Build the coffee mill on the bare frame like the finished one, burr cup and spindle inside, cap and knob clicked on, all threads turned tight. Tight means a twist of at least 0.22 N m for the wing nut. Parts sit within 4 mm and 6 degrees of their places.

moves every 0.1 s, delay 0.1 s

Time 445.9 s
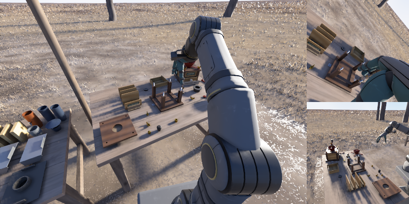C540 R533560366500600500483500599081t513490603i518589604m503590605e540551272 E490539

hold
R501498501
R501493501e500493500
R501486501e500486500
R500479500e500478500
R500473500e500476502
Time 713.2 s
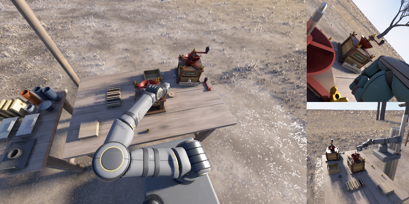C555 R526639367514597521555475580000t518537568i515540604m505537562e478588263 E489554

hold
R501506500
R501513499500499500500
R501517499
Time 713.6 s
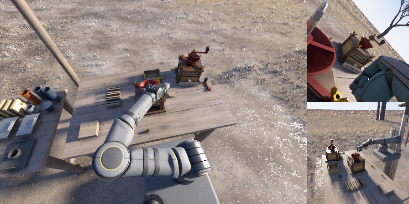C555 R526641367514597521554475580000t518537568i515540604m505537562e478588264 E489554

R501516498
R503511493
R504506487
R500502484
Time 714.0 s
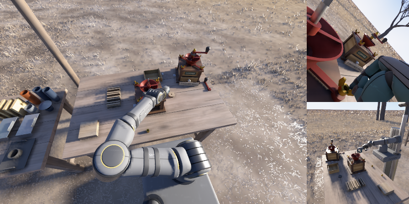C555 R526645366514597521554474580000t518537568i515540604m505537562e478587264 E489554

R495500485
R488500490i499502501
R483500495
R481500503
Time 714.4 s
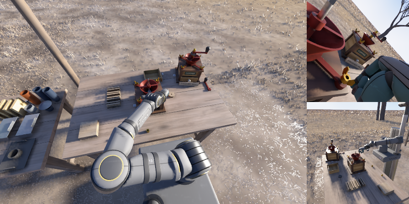C555 R524645361514597521554474580000t518537568i513546606m505537562e478589258 E489554

R482500509i501496499
R485500516i501495498
R490501521i501494498
R500501520
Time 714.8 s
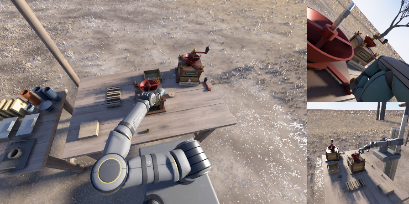C555 R518645364514597521554474580000t518537568i514540604m505537562e477594257 E489554

R508501518i500500501
R515500513i500501500e500493517
R519500506i500502501e502490513
R520500499i499503501e503488506
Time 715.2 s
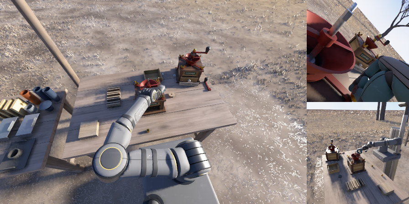C555 R520645369514597521554475580000t518537568i515536603m505537562e477592264 E489554

R520500492e505485500
R516500486i499501500e505488493
R511500482500500499500i500501500e504492486
R506500486i500502501e502497487
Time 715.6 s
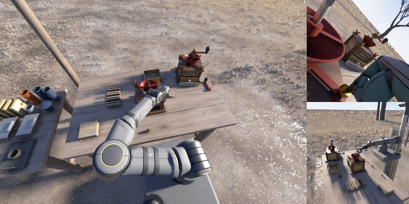C555 R526645366514597521554475580000t518537568i515539604m505537562e478588264 E489554

hold
Ri499502501
hold
R501500500
Ri500499500
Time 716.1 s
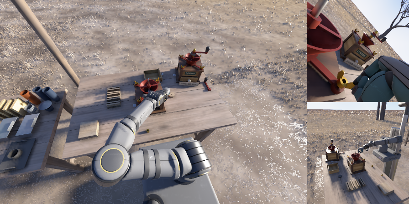C555 R527645364515597521554474580000t518537568i514542605m505537562e478587261 E489554

hold
R499500498
R495500493
R489500491i500498499
R484500492
R482500499
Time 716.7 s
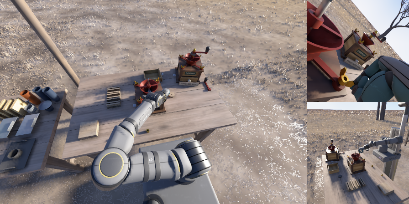C555 R525645362515597521554474580000t518537568i514542605m505537562e478589258 E489554

R481501506i500501500
R484501512i500501500
R489501517i500501500
R497501519
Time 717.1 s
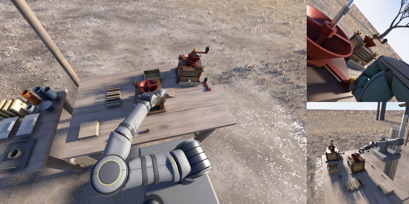C555 R519645363515597522554474580000t518537568i515538604m505537562e477594256 E489554

R504500519i500501500
R512500515
R517500510
R520500503
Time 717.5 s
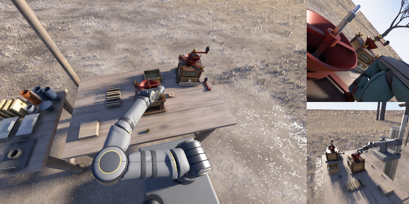C555 R519646368515597521554474580000t518536568i515536603m505537562e476594263 E489554

R521500495i499503501
R519500488i499504501
R515500483e504492489
R507500480i499504501
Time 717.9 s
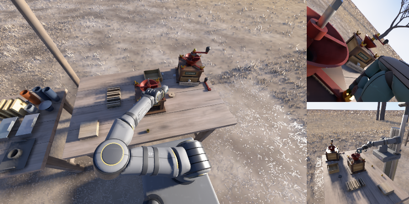C555 R525646368515597522554474580000t518537568i515538604m505537562e478588265 E489554

R498500481i499505501
R491500485i499505501
R485501491i499504501
R482501499
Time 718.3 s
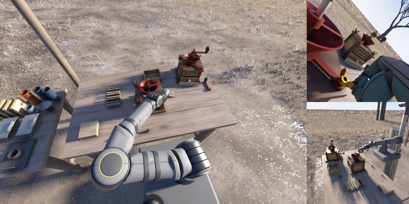C555 R524645361515597522554474580000t518537568i514542605m505537562e478590257 E489554

R481501506
R484501512i500501500
R488501517i500501500
R496501520i500501500
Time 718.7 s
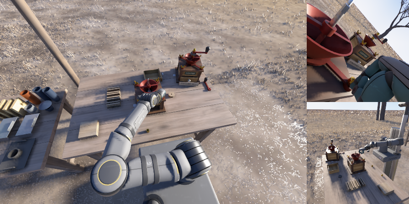C555 R519646363515597521554474580000t518537568i514542605m505537562e477594256 E489554

R504500520i500502500
R511499516
R517500510
R520500503i499506501
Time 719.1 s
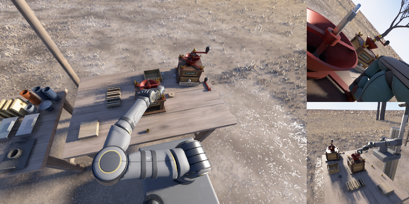C555 R519646368515597521554474580000t518537568i515538604m505537562e476594263 E489554

R521500496i499507502
R518500489i498507502
R514500484i499505501e503492488
R507500481i499505501
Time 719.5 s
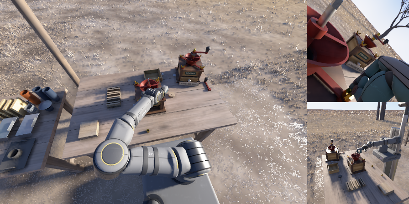C555 R525646367515597521554474580000t518537568i514541605m505537562e478587264 E489554

R499500482
R492501485i499503500
R486501491
R482501498
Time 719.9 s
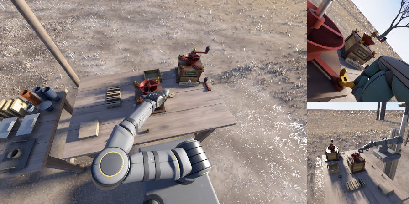C555 R525646361515597522554474580000t518537568i514543605m505537562e478590257 E489554

R481500506
R484500512
R488501517
R495501519
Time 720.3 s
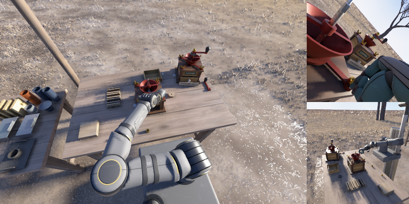C555 R519646363515597521554474580000t518537568i514542605m505537562e477594257 E489554

R502500520
R510500516
R517500510i499506501
R520500503i499506501
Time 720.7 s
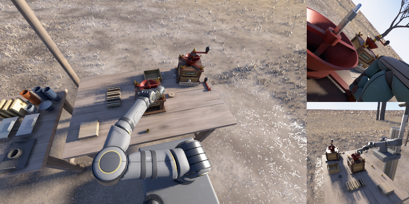C555 R519646368515597521554474580000t518537568i515539604m505537562e476594263 E489554

R521500496i499507501e504486504
R518500490
R514500485i498508501
R506500483501500502500i499506501
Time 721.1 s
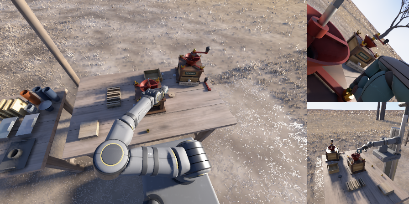C555 R525646368515597521554474580000t518537568i514541605m505537562e478589265 E489554

R499500483503500504500i499504500
R494500485505500507500i499502500
R492500488506500508500
R491501493505500510500i500501499
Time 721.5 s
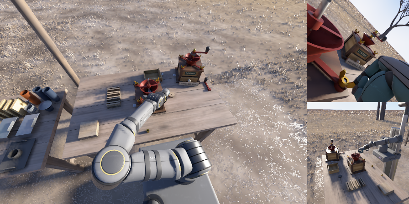C555 R525646362509596526555474579000t518537568i514545606m505537562e480584258 E489554

R490501498503500510500i500500499
R490501502501500509500i500500499
Ri500499499
Ri500499499
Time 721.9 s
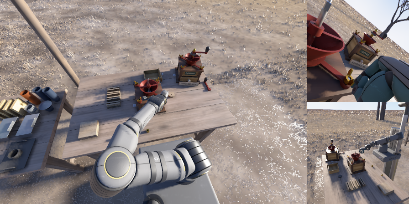C555 R521646361499596529558477578000t518537568i514546606m505537562e483578258 E489554

Ri500498499
R497500502i500498499
Ri500497498
R495500503501499500500i500497498
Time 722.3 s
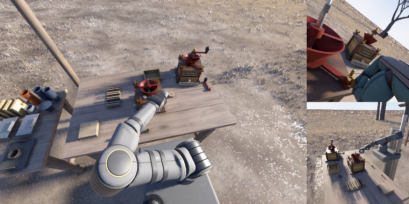C555 R521646361498596529558477578000t518537568i514545606m505537562e483577258 E489554

R492501504503500499500i500496498
R491501504i501496498
R492501504502500499500i501496498
Ri501496498
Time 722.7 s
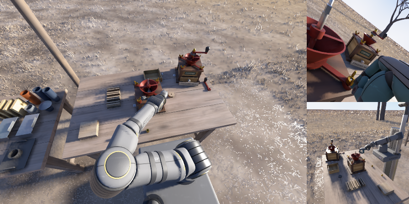C555 R520646361499595531559475577000t518537568i514544606m505537562e482580257 E489554

Ri501496498
Ri501496498
Ri501496498
R494500504501499499500i501496498
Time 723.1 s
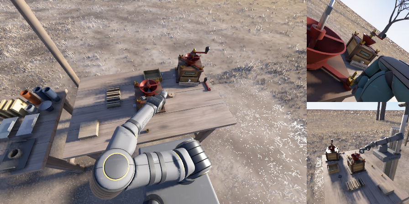C555 R520646361500595532559474577000t518537568i514544606m505537562e482581257 E489554

Ri501495498
R493500504501499499500i501495498
Ri501496498
R493500504i501496498
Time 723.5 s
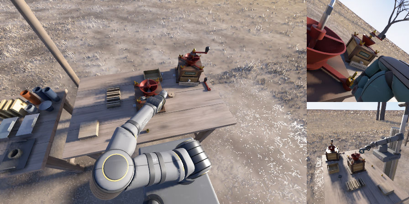C555 R520646362501594533559473576000t518537568i514543605m505537562e481582256 E489554

Ri501496498
Ri501496498
Ri501496498
R494500504499499498500i501496498
R495499503496499494500i501496498
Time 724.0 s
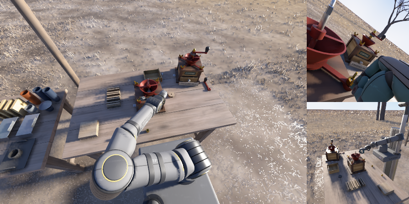C555 R520646362501594533558473576000t518537568i514543605m505537562e481582256 E489554

R497497502493499491500i501496498
R499495501490499489500i501496498
R501484502491499490500i501496498
R502467503
